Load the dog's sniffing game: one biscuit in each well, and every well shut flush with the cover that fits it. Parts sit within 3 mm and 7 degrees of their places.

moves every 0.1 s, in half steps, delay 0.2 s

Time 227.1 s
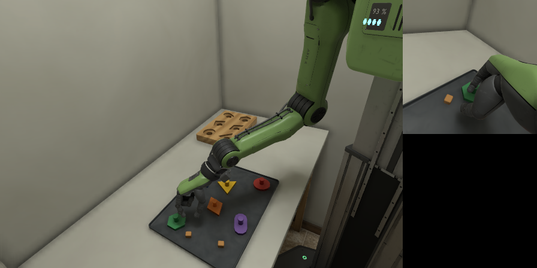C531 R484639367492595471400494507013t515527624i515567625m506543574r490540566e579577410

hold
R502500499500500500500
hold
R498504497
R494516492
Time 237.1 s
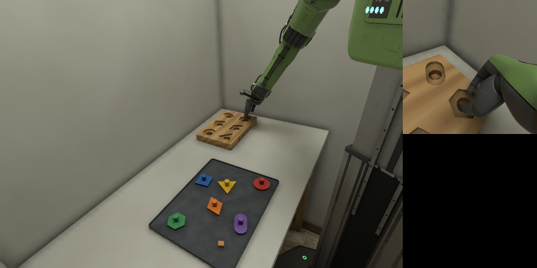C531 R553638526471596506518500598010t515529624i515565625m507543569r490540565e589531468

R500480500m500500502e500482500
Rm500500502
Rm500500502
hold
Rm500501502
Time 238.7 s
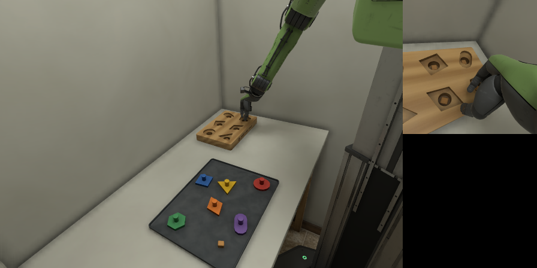C531 R546632501487598484475513596014t515527624i515567625m506544574r490540566e590517472

R467502381486450498500
R467502376488452501500
R466502374489452505500
R465502372490454510500
R467504371489460513500
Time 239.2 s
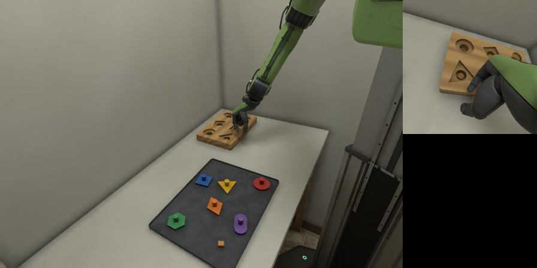C531 R538632472501596471438523575014t515527624i515567625m506544574r490540566e591518472

R470504372490464514500
R470504372492468516500
R468504373493472517500
R468504373494476519500
R470504372494478519500
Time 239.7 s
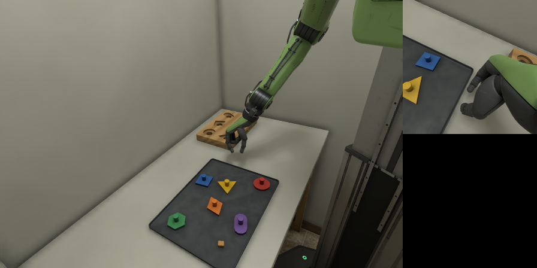C531 R529634437501593464413519546014t515527624i515567625m506544574r490540566e597531462

R470504372496482518500
R470506372496484515500
R470506372498484514500
R470508372501484512500
R470510372501484509500
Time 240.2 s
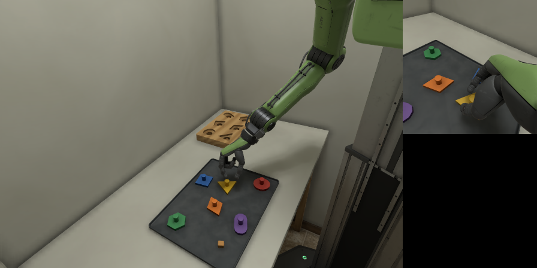C531 R519635401493591459404505527014t515527624i515567625m506544574r490540566e602549439

R471510373502484506500
R473510384503484505500
R476512401504484502500
R484514426504486499500
R488516449506490498500
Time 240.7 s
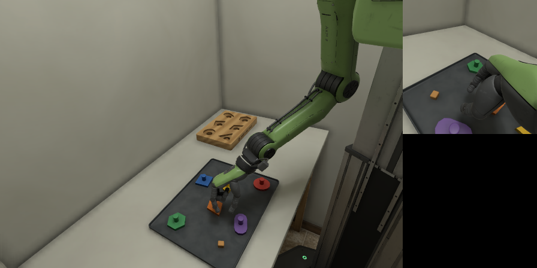C531 R510638368492591460401496512014t515527624i515567625m506544574r490540566e598561410

R495512472503494498500
hold
R500500497
hold
hold
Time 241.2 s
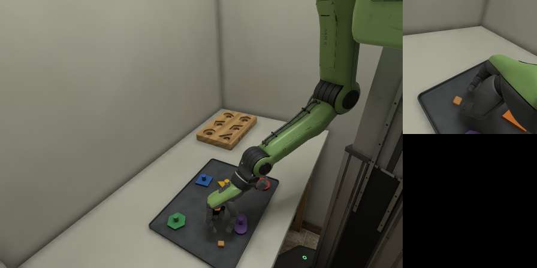C531 R507641356496593463400497504014t515527624i515567625m506544574r490540566e593564400

R495508493
R492520486500500497500
R492528481499500496500
R494530482500498497500
R499526488500498497500
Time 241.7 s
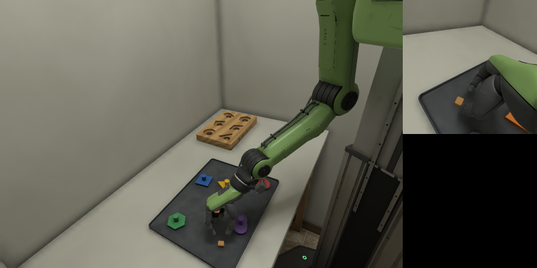C531 R507643354497593462400498504014t515527624i515567625m506544574r490540566e591564399

R501518494
hold
R500502500
Rt501501500i500499500
Rt500504500i500496500
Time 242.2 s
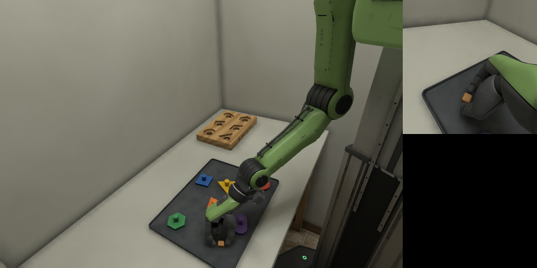C531 R506649351499593462400500503014t515527624i515567625m506544574r490540566e587565396

Ri500496500
Rt500503500i500495500
R500500500t500503500i500495500
Ri500495500
Rt500501500i500498499
